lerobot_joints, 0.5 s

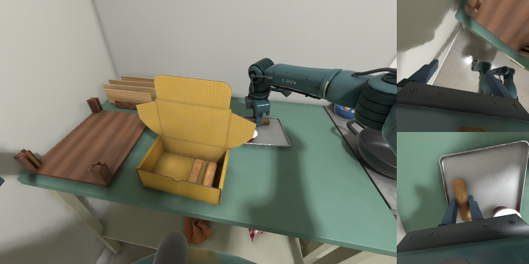R joints 92 30 -105 56 -93 80 -56, 621 -303 24, 8 -19 -98, -99 11 -10, 27. L joints 127 87 -114 113 96 -101 26, 355 426 133, 0 0 -100, 0 -100 0, 110. Torso joints 315. Base. Head -7 41. Camera 113 -10 432, 75 -9 -66, -12 -99 0
{"right_j1.pos": 92.4, "right_j2.pos": 30.5, "right_j3.pos": -105.0, "right_j4.pos": 56.4, "right_j5.pos": -92.5, "right_j6.pos": 80.3, "right_j7.pos": -56.5, "right_grip.pos": 24, "left_j1.pos": 126.6, "left_j2.pos": 87.2, "left_j3.pos": -114.4, "left_j4.pos": 113.1, "left_j5.pos": 96.4, "left_j6.pos": -100.6, "left_j7.pos": 26.0, "left_grip.pos": 100, "t1.pos": 315.4, "forward.pos": 0.0, "left.pos": 0.0, "turn_left.pos": 0.0, "pan.pos": -7.0, "tilt.pos": 40.9}

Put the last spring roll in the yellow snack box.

{"right_j1.pos": 96.7, "right_j2.pos": 32.8, "right_j3.pos": -104.1, "right_j4.pos": 61.8, "right_j5.pos": -91.8, "right_j6.pos": 84.6, "right_j7.pos": -55.9, "right_grip.pos": 24, "left_j1.pos": 126.6, "left_j2.pos": 87.3, "left_j3.pos": -114.4, "left_j4.pos": 113.1, "left_j5.pos": 96.4, "left_j6.pos": -100.6, "left_j7.pos": 26.1, "left_grip.pos": 100, "t1.pos": 315.5, "forward.pos": 0.0, "left.pos": 0.0, "turn_left.pos": 0.0, "pan.pos": -6.9, "tilt.pos": 40.9}
